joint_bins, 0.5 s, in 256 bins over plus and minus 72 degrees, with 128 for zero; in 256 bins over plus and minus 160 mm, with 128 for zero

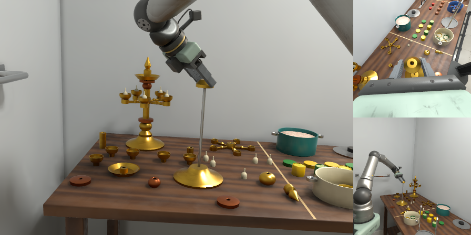R joints -23 35 -25 82 -32 81 -66, 581 -86 278, -16 -71 -68, -97 23 0, 48. Torso joints 481. Base. Camera -4 566 376, 71 -67 -23, -68 -73 5

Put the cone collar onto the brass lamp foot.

127 136 127 135 130 116 136 87 127 128 128 128
